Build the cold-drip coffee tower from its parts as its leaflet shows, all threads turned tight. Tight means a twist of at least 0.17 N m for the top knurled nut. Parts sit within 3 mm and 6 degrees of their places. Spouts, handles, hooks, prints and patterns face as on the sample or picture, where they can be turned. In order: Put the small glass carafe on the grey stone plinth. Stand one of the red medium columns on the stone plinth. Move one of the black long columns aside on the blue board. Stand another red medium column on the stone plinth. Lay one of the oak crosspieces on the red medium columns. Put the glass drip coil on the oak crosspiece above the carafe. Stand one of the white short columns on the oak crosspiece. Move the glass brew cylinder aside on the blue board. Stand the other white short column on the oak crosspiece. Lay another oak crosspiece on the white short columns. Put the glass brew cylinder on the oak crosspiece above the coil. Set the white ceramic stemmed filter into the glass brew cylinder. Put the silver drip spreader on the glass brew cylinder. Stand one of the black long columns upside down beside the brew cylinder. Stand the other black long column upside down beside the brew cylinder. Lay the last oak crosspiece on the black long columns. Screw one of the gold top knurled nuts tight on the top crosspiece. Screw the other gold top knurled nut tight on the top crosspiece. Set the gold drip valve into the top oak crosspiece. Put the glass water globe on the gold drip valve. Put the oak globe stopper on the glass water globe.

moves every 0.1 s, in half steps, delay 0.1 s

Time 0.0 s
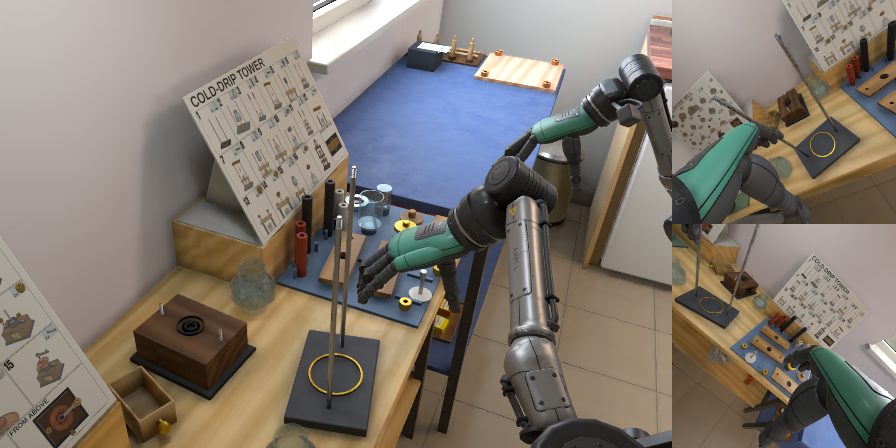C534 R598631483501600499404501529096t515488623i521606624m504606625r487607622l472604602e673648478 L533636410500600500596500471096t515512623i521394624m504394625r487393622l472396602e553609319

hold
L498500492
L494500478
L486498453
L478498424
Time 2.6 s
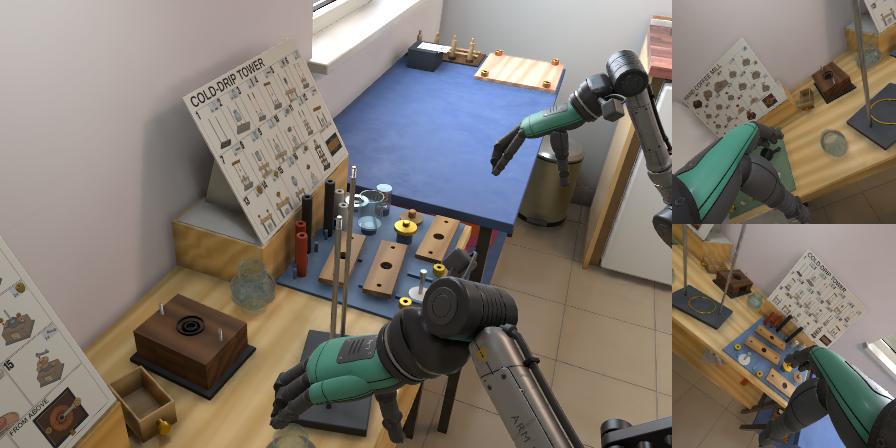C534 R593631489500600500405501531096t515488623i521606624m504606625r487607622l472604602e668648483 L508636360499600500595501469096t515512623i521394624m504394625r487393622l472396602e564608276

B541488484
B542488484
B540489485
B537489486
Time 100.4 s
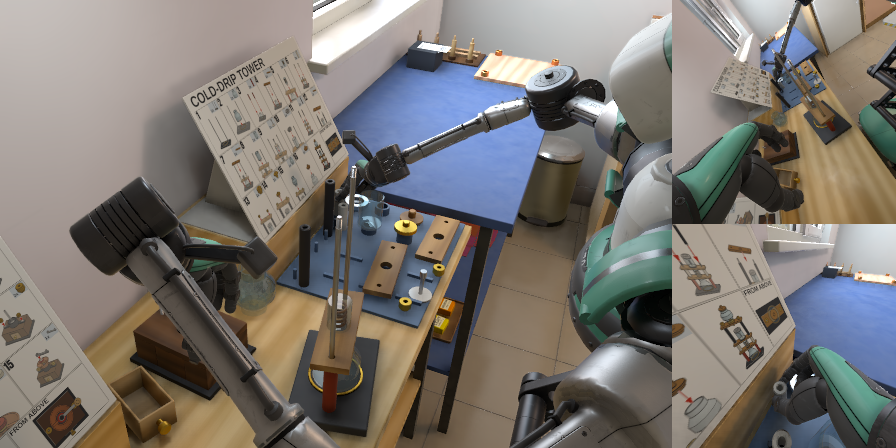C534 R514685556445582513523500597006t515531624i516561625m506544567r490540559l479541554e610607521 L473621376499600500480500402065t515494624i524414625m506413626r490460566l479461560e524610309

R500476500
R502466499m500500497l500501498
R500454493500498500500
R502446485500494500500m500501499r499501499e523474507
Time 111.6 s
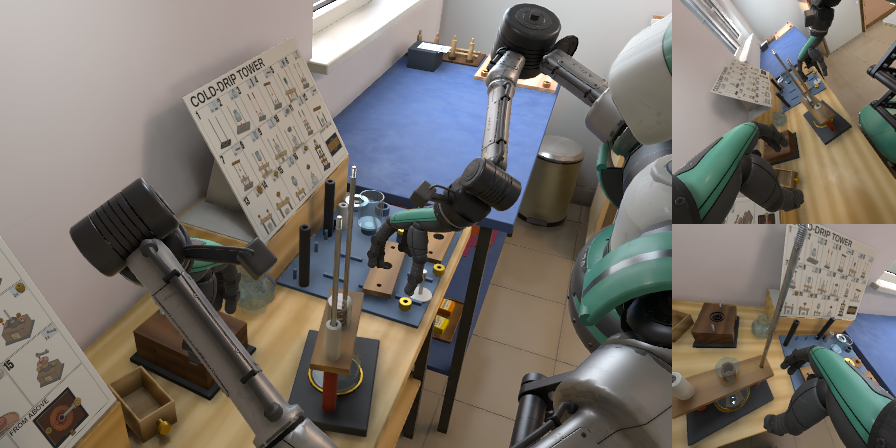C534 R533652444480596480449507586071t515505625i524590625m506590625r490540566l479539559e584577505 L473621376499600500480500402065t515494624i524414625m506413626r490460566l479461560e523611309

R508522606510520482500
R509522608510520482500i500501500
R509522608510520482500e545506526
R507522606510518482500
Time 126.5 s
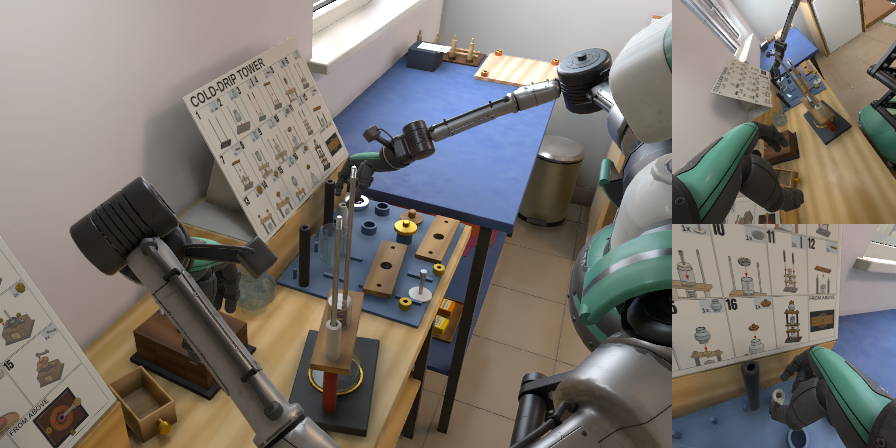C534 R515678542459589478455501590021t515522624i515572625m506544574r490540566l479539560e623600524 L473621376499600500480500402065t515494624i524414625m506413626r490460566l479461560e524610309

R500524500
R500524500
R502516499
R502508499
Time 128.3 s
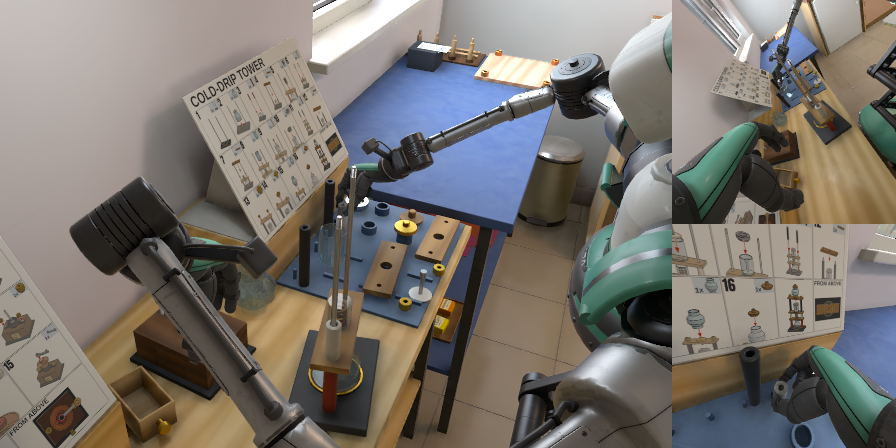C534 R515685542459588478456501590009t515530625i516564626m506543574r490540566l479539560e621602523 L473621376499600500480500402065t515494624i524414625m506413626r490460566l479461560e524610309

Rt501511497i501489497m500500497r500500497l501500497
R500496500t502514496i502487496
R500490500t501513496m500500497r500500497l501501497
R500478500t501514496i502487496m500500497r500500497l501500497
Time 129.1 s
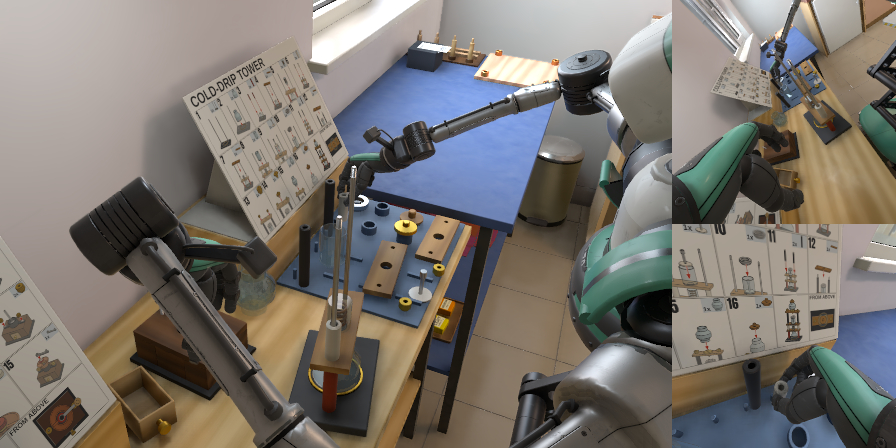C534 R516677541459588478456501590006t516532624i516563625m506544568r490540560l479539554e624600524 L473621376499600500480500402065t515494624i524414625m506413626r490460566l479461560e524610309

R510430456m500500497r500501497l500501498
R515424441e538482500
R516420431m500500497e532482499
R517420426m500501498r499501499l500501499e529486498
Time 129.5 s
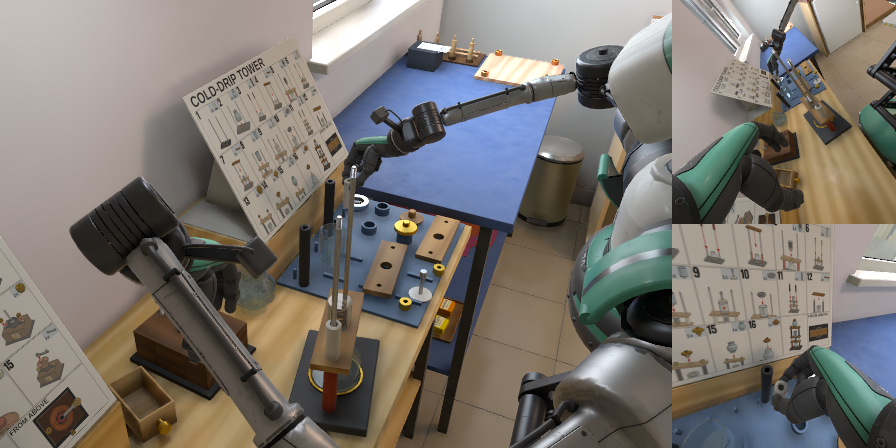C534 R518663531459588479456501590006t516532624i516563625m506544565r491541557l479540552e630597524 L473621376499600500480500402065t515494624i524414625m506413626r490460566l479461560e524610309

R516420424e521486499
R518420423
R519418425r500502499
R516418424
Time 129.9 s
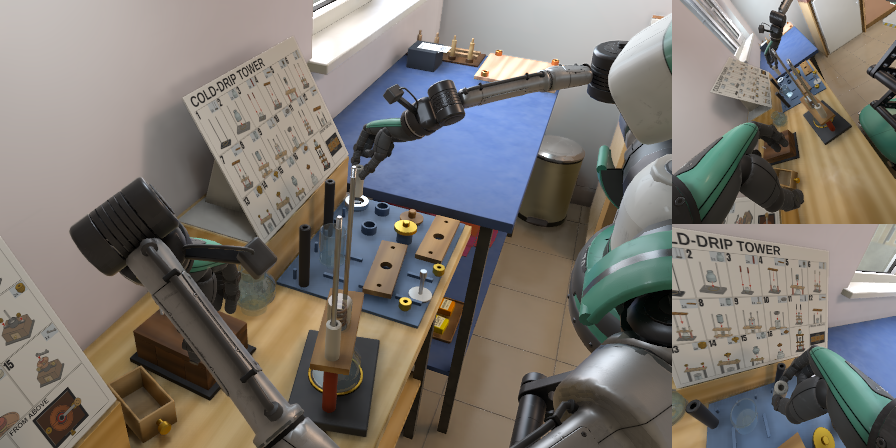C534 R522646516459589479456501590007t516532624i516563625m506545563r490542556l478541551e636595523 L473621376499600500480500402065t515494624i524414625m506413626r490460566l479461560e523611309

R515418422500496500500
R509420421500492500500
R502420421499486498500
R495422421499480498500
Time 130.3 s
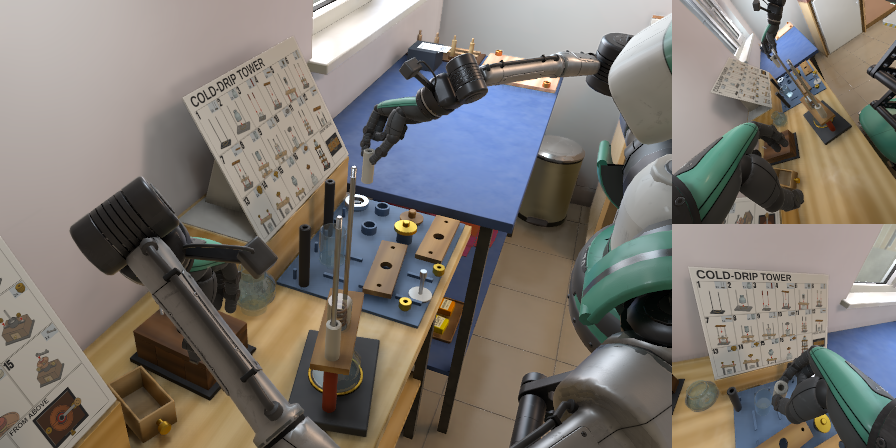C534 R525627498460589477451500587007t516532624i516563625m506545563r490543556l478541551e634590523 L473621376499600500480500402065t515494624i524414625m506413626r490460566l479461560e523610309

R490422419499476498500e469460496
R487422419500472500500e468458494
R485422420500470500500e464460492
R485424420500470500500e462458488
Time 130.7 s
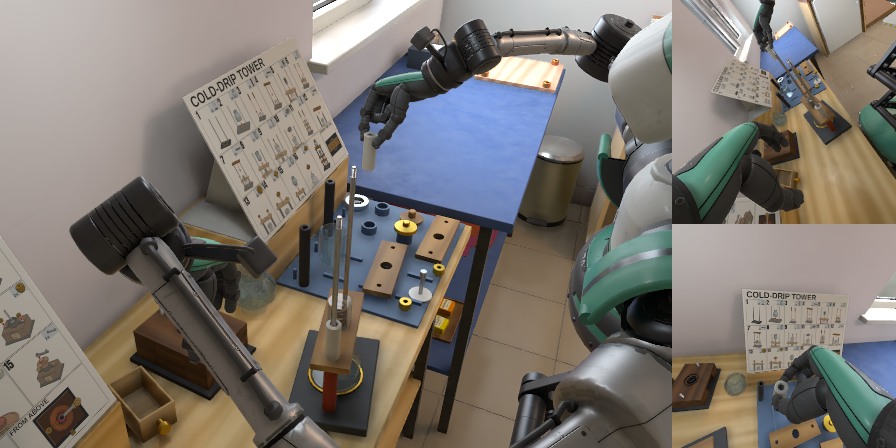C534 R523613483464589471438500578007t516532624i516563625m506545563r490543556l478541551e629584522 L473621376499600500480500402065t515494624i524414625m506413626r490460566l479461560e524610309

R484426418498472501500e460456485
R482430415498478501500e452452480
R480436411498484501500e444450474
R477444411500490500500e440448469
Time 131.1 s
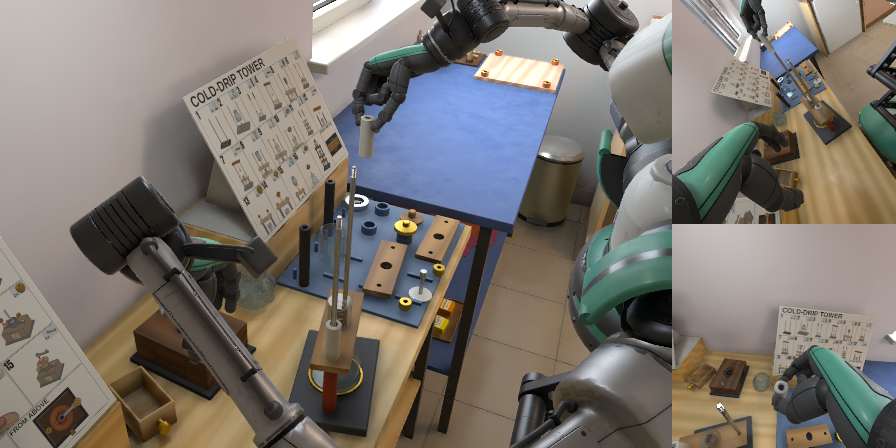C534 R519597463471589465424501565007t516532624i516563625m506545563r490543556l478541551e617572518 L473620376499600500480500402065t515494624i524414625m506413626r490460566l479461560e524610309

R478452412e439450463
R481466425e447460465
R486480443e460472471
R490494466e478484483
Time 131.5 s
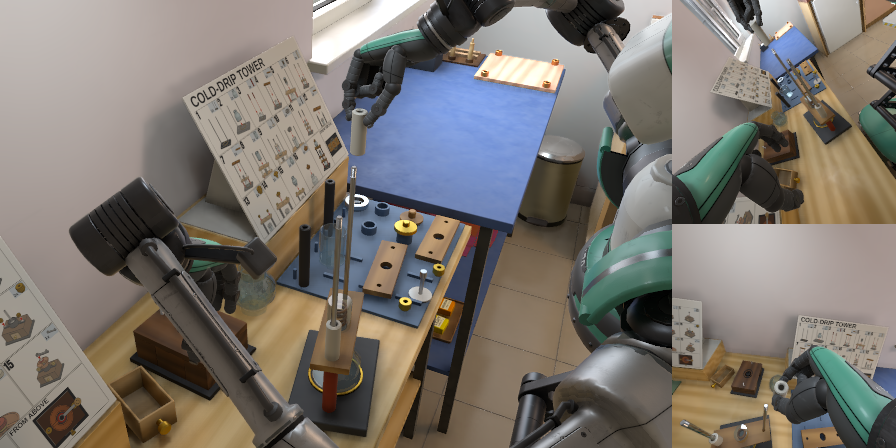C534 R515590449472589465423501564007t516532624i516563625m506545563r490543556l478541551e608564512 L473621376499600500480500402065t515494624i524414625m506413626r490460566l479461560e524610309

R497502483
R500504496
R500504500
R500502500
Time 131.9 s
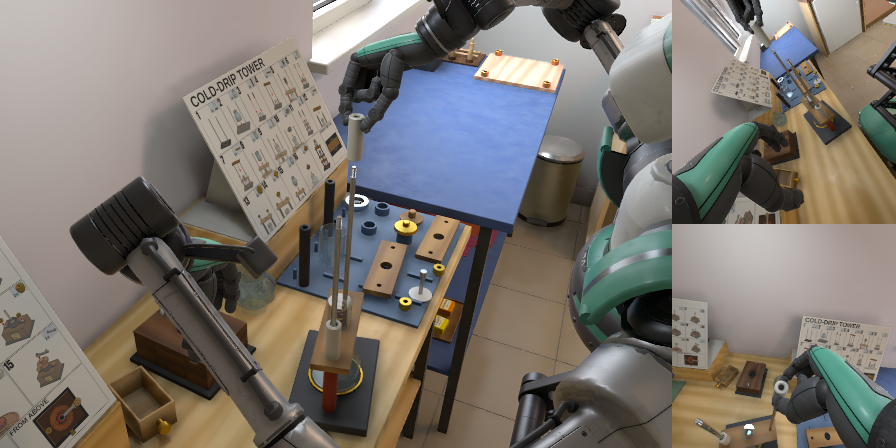C534 R514590446471589465423500564007t516532624i516563625m506545563r490543556l478541551e605562509 L473621376499600500480500402065t515494624i524414625m506413626r490460566l479461560e524610309

hold
hold
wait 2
R500502500
R502506499
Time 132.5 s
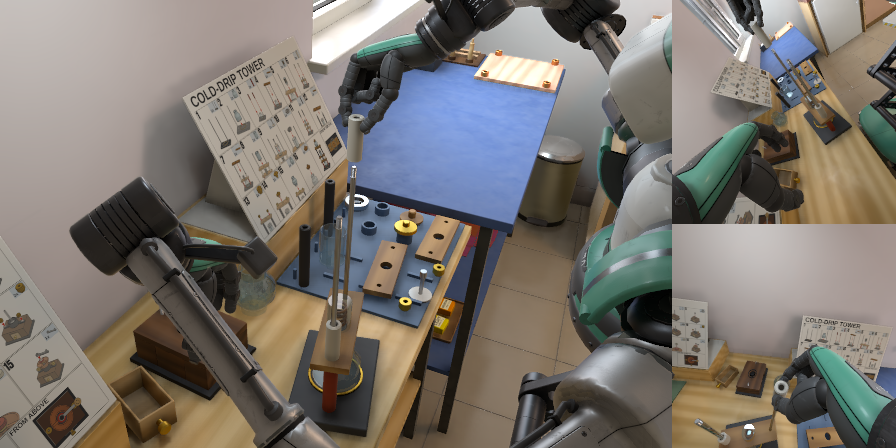C534 R514591446471589465423500564007t516532624i516563625m506545563r490543556l478541551e605562509 L473621376499600500480500402065t515494624i524414625m506413626r490460566l479461560e524610309

R502510499501500502500
R502512499t500513496i502486496l500501500
R502514499
R502518499
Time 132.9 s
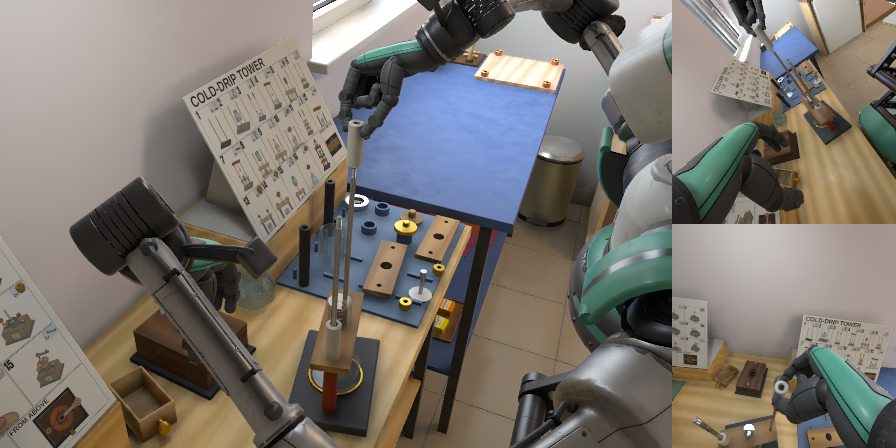C534 R514593445471589465423500564007t515532624i516563625m506545563r490543556l478542551e605563510 L473621376499600500480500402065t515494624i524414625m506413626r490460566l479461560e524610309

R502524499
R500538500502500499500
R500554500
R500572500e495518508
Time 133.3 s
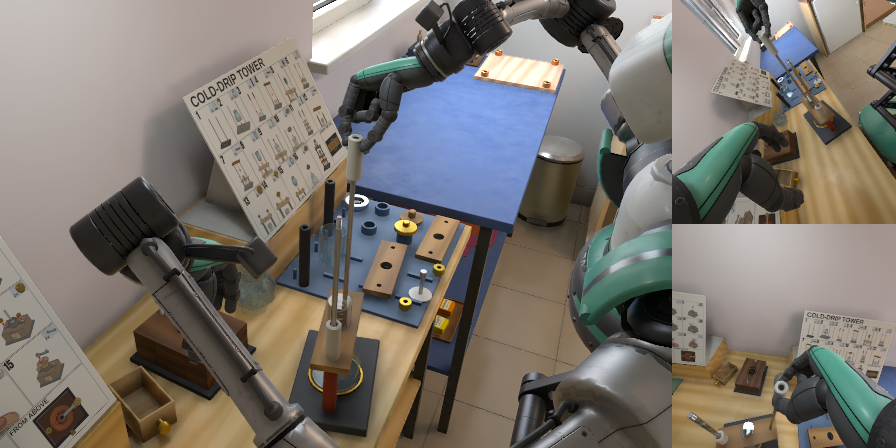C534 R515599445471589466423499564007t515532624i516563625m506545563r490543556l478542551e604565511 L473621376499600500480500402065t515494624i524414625m506413626r490460566l479461560e524610309

R501582502e496520509
R501588502
R502588499
R502590499
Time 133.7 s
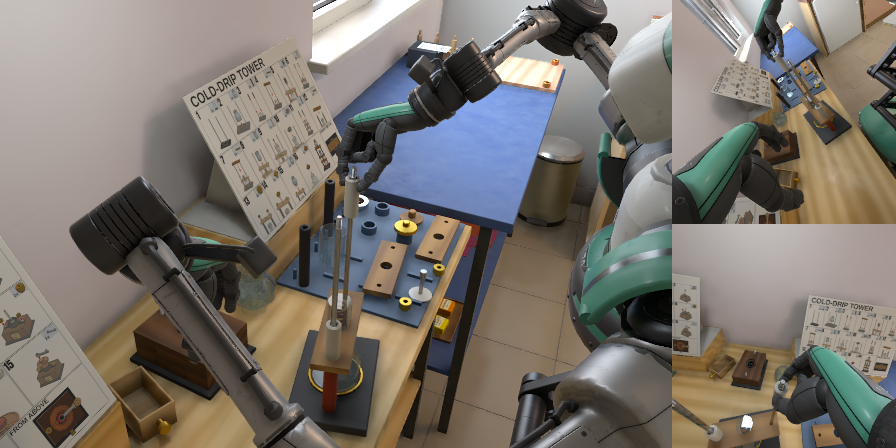C534 R515616446471589466423499564007t515532624i516563625m506545563r490543556l478542551e603569512 L473621376499600500480500402065t515494624i524414625m506413626r490460566l479461560e524610309

R500590500e483532506
R500590500e480530503
R500590500e480530503
R503586501e479536501
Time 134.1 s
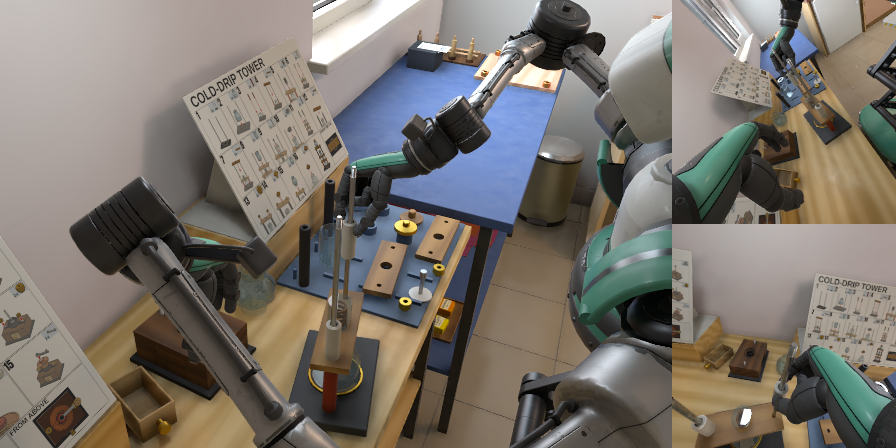C534 R515635445471589466423499564007t515532624i516563625m506545563r490543556l478542551e599576514 L473621376499600500480500402065t515494624i524414625m506413626r490460566l479461560e524610309

R503582501e478538499
R501568502e481534500
R500550500e487522499
R500532500
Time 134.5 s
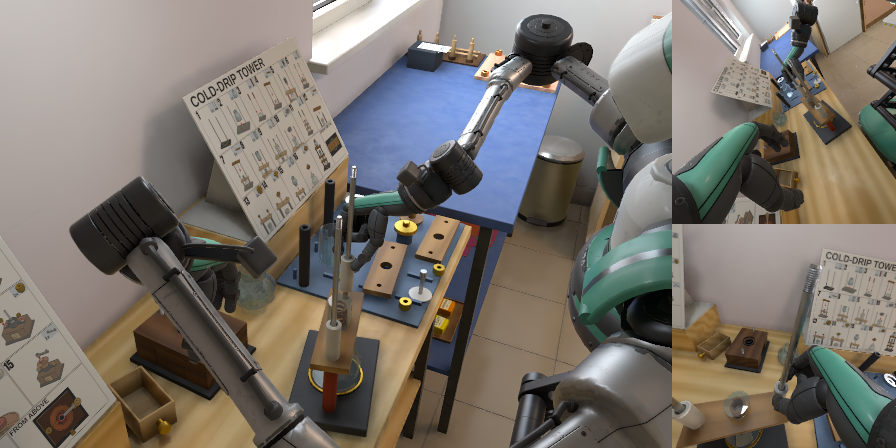C534 R515651446471589465423499564007t515532624i516563625m506545563r490543556l478542551e595583514 L473621376499600500480500402065t515494624i524414625m506413626r490460566l479461560e524610309

R500518500
R500508500
hold
hold
Rt500507498i501493498
